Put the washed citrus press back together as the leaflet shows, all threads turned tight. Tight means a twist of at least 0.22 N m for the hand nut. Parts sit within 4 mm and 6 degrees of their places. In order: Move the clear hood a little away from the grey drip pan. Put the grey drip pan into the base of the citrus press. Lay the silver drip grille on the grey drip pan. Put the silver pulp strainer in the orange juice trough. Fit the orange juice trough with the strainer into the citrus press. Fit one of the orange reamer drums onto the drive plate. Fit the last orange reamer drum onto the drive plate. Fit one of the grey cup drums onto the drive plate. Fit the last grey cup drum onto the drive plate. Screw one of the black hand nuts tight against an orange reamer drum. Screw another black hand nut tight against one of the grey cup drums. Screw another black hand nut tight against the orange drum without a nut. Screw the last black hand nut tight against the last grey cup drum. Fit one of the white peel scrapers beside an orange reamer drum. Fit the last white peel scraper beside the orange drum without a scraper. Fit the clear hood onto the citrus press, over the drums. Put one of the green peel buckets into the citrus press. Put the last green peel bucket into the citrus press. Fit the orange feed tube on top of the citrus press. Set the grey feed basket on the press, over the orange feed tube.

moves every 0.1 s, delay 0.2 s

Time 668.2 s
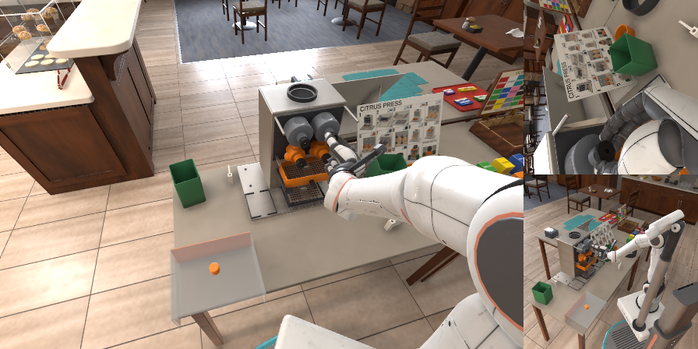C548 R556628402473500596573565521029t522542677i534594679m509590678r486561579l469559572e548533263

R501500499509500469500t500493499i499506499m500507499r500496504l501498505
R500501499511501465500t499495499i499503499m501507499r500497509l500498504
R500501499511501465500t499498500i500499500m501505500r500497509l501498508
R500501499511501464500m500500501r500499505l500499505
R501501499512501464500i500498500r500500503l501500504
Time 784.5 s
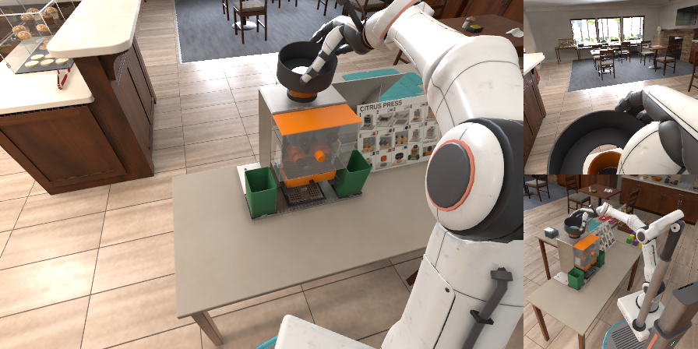C548 R535582438441576528526485596136t521472668i530662668m505660673r482655670l460652642e554541285

R501510499
R500507499
R500502501
R500499503
R499498504
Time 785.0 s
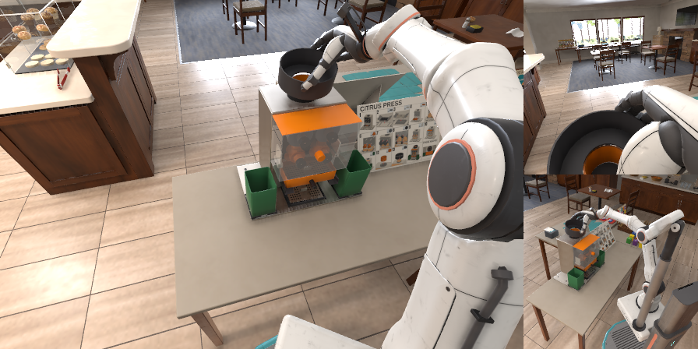C548 R536587438440575528526485595136t521472668i530662668m505660673r482655670l460652642e555542285

R498498504497500499500
R498500504493500498500
R499501504492500498500
R501501503493500498500
R501502502494500498500
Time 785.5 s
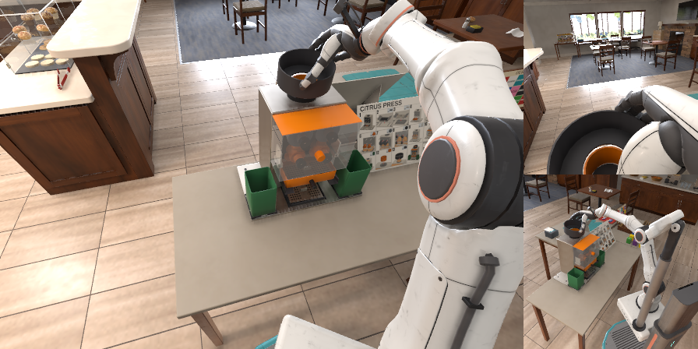C548 R535588441441578522525491596136t521472668i530662668m505660673r482655670l460652642e555545291

R500504501495500498500
R500507499497500499500
R500509498
R501511498
R501511498
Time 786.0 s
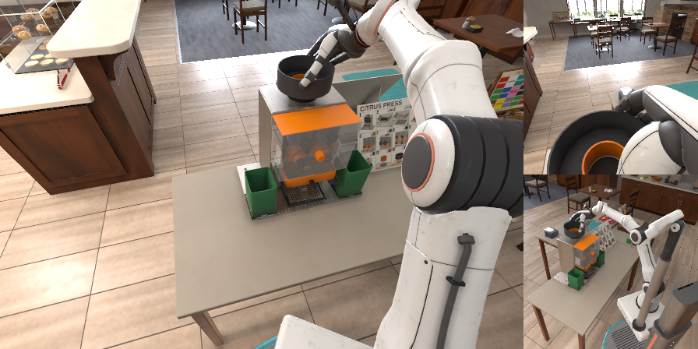C548 R535592442444581515525500597136t521472668i529662668m505660673r482655670l460652642e555548296

R501506498
hold
R501499498
hold
Rt499515504i500488504m500488502r501496501
R500499498500501500500t499505502i500496502m500496501r500499500
Rt500499500i500501500m500501500r500501500
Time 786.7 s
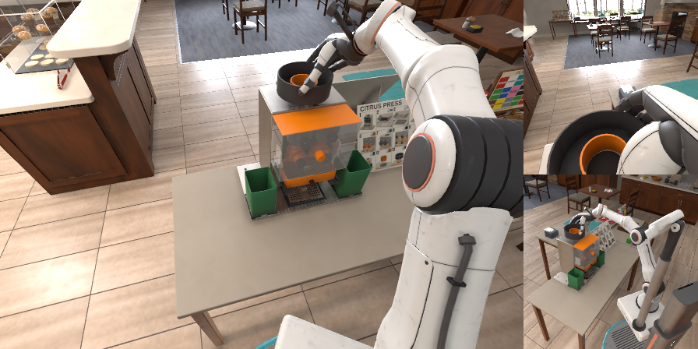C548 R536596441444581515525500597136t521472668i530662668m505660673r482655670l460652642e555548295

Rt499499499i500501499m500501499r500501499l500502499
R501499499501499500500t498498498i500501498m500501498r500502499l500503498
Rt500498498i500502498m500502498r500502498l500503498
Rt501495495i500506495m500506494r500507495l500507495
Rt501490494i500510492m500510491r501509492l500514488
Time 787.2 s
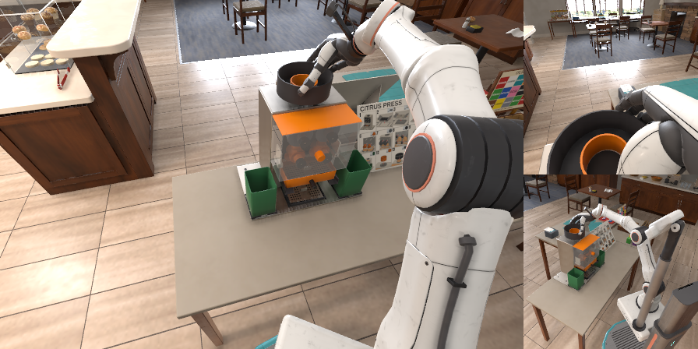C548 R535596441444581515525499597136t521469667i530665666m505662672r482657669l460654641e555548295

R501495498t500494496i500506494m500509491
R501481497t499496498i500502498m500505495r500509493
R501466495i500499501r499507495
R501456495t500499500
R502453495t500499500i500499501
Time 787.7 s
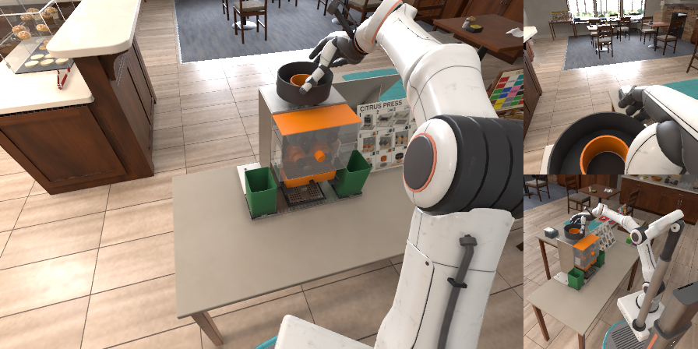C548 R536591441443581516525499597136t521460661i530672660m505672662r483669659l459668629e555547295

R503454491t500499500
R504456485t500501500
R506461476t500501500
R508467470
R509475471t500499500
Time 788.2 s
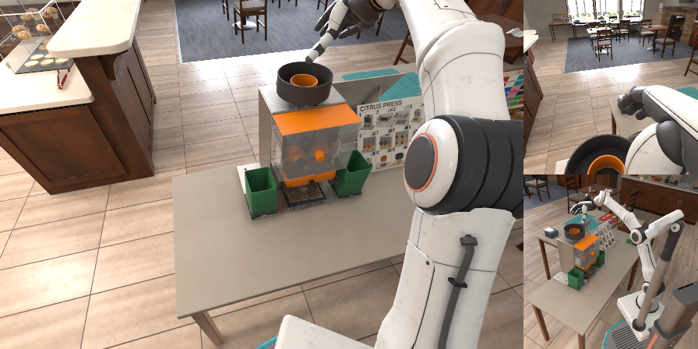C548 R537567436444581516526499597136t521461662i530671661m505672662r482672657l459668629e555546293

R507483478
R503492489
R501498496
hold
hold
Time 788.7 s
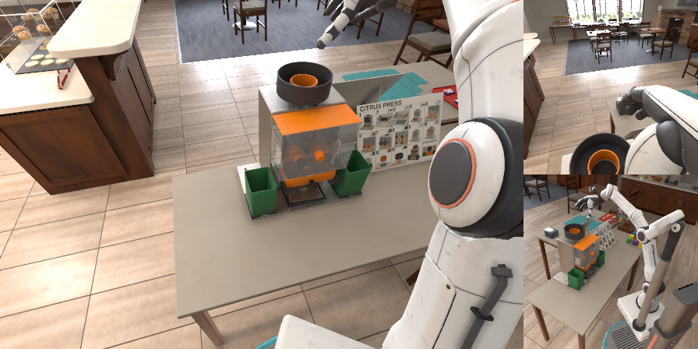C548 R540557426444581516526499597136t521460662i530671661m505672662r482672657l459668629e555542286

hold
hold
hold
hold
hold
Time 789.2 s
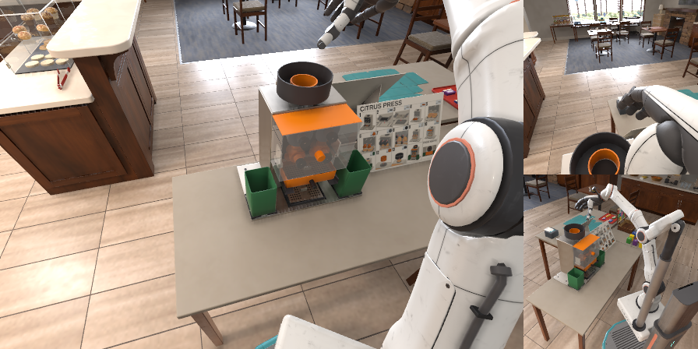C548 R540557426444581515525499597136t521460662i530671661m505672662r482672657l459668629e555542286

hold
hold
hold
hold
hold
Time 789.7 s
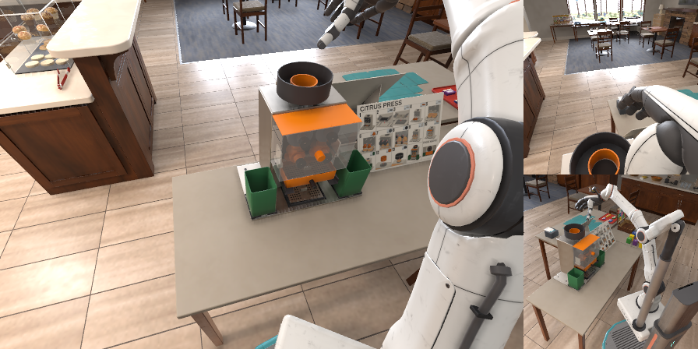C548 R540557426444581515525499597136t521460662i530671661m505672662r482672657l459668629e555542286

done
